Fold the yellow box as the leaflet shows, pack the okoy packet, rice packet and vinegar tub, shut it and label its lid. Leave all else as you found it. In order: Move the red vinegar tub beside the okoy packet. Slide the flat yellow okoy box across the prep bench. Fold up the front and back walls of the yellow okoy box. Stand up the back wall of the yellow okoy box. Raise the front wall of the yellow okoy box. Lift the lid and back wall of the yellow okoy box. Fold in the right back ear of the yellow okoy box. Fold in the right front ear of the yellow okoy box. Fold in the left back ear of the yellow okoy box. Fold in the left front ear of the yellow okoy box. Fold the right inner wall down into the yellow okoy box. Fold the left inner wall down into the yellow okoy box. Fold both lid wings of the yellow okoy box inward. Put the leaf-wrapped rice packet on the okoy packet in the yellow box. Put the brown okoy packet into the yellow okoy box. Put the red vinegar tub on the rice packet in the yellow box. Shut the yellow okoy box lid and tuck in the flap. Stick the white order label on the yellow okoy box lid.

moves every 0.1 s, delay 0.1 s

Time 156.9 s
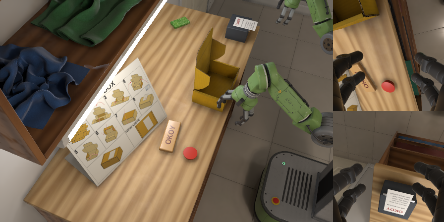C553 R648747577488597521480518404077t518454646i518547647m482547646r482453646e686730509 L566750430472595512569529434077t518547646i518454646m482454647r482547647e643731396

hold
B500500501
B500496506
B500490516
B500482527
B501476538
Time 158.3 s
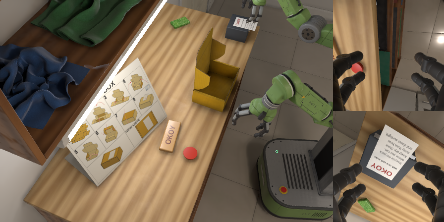C553 R600747579481597515519518403077t518454646i518547647m482547646r482453646e660729533 L581750412469595500589529466077t518547646i518454646m482454647r482547647e667731412

B504447582
B504449580
B503451576
B503455571
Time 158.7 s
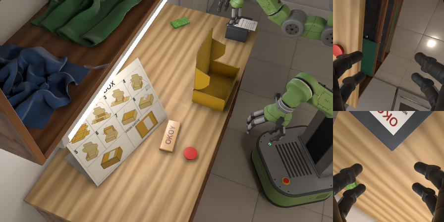C553 R572747572478597510541518411077t518454646i518547647m482547646r482453646e642729540 L593750405470595493595529488077t518547646i518454646m482454647r482547647e677731425

B503459564
B502464557
B501470548
B501476538
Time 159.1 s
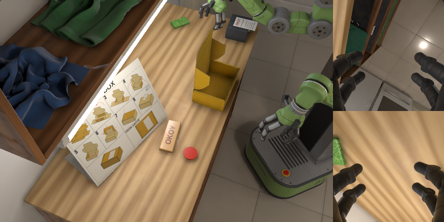C553 R553747562477597506556518419077t518454646i518547647m482547646r482453646e628729543 L604750402472595488596529505077t518547646i518454646m482454647r482547647e682731435

B501482527
B500489516
hold
hold
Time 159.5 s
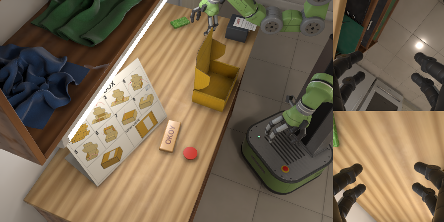C553 R545747557476597504562518424077t518454646i518547647m482547646r482453646e623729544 L608750401473595486595529512077t518547646i518454646m482454647r482547647e683731439

hold
hold
hold
R491505521499501497500
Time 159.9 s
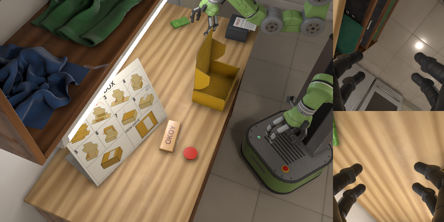C553 R546747557476597504562518423077t518454646i518547647m482547646r482453646e624729544 L608750400473595486595529512077t518547646i518454646m482454647r482547647e683731439

R482509540499502495500e479486517 Le499501500
R478511549498503494500
R478511550499503494500
R478511550499503495500
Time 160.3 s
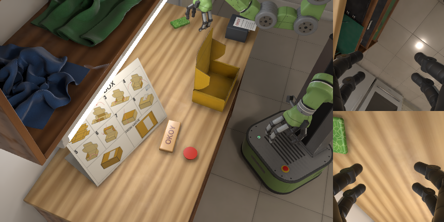C553 R539751572484599502561511421077t518454646i518547647m482547646r482453646e613723552 L608750401473595486595529512077t518547646i518454646m482454647r482547647e683732439

R478509549499503495500
R479510549500504495500
R479510549500504495500
R479510547500503495500
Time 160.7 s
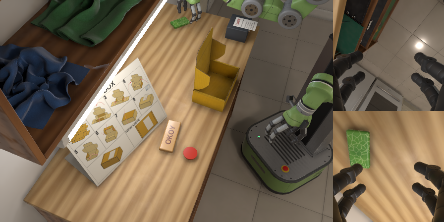C553 R530756593494600500558504418077t518454646i518547647m482547646r482453646e599716565 L608750401473595486595529512077t518547646i518454646m482454647r482547647e683732439

R480509544500503496500
R488505530501502498500
R496500513
hold
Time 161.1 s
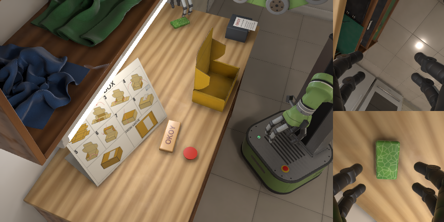C553 R523760608501600499555498417077t518454646i518547647m482547646r482453646e591707573 L608750401473595486595529512077t518547646i518454646m482454647r482547647e683732439

hold
hold
hold
R502520499500502500500
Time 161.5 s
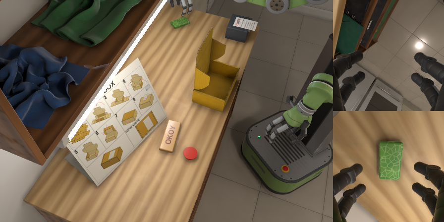C553 R523759608500600500555500416077t518454646i518547647m482547646r482453646e591708573 L608750400473595486595529512077t518547646i518454646m482454647r482547647e683732439

R503540499500505500500
R503545498
R501535499500502501500
R502526499
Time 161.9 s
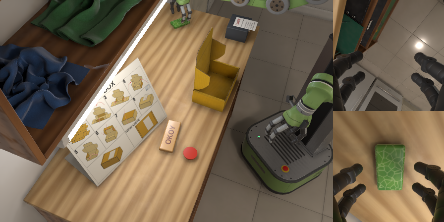C553 R523774608500600500551500414077t518454646i518547647m482547646r482453646e592715572 L608750401473595486595529512077t518547646i518454646m482454647r482547647e683732439

R502517500t500503500i500498499m500497500r500503500
R502508500t500508500i500492499m500491500r500509500
Rt500512500i500488500m500488500r500512500
Rt500512500i500488500m500488500r500512500
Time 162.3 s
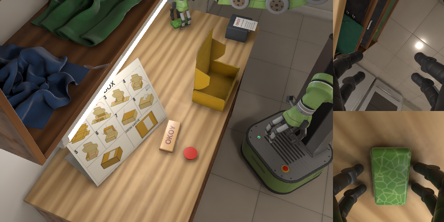C553 R523781608500600500551500414067t518459646i518542646m482541646r482458646e592716572 L608750401473595486595529512077t518547646i518454646m482454647r482547647e683732439

Rt500503500i500494500m500494500r500506500
Rt500515497i500477495m500477495r500523495
Rt500528491i500459485m500460485r500539486
Rt500536485i500451476m500451476r500549476
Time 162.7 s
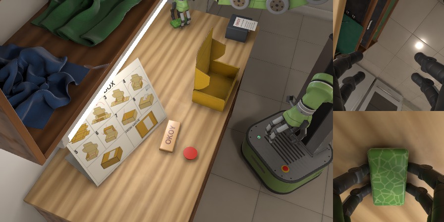C553 R523781608500600500551500414049t519468646i518533646m482532646r482467646e592716572 L608750401473595486595529512077t518547646i518454646m482454647r482547647e683732439

Rt500534486i500453478m500453478r500547478
Rt500532489i500455481m500456481r500544481
Rt500530489i500457482m500458482r500542483
Rt500528490i500459483m500459483r500540484
R501498499t500528491i500460484m500460484r500539485
R501491499t500527491i500460485m500461485
R502480498i500461485r500538486
R504465495
